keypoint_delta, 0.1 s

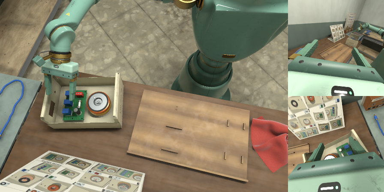R -327 666 300, -18 70 -69, -97 0 26, 80. L 588 489 297, -91 13 -40, -40 6 92, 110. Camera 892, -4 92 40, 100 4 0

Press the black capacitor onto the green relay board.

R528508523475496493482495514 L500500500
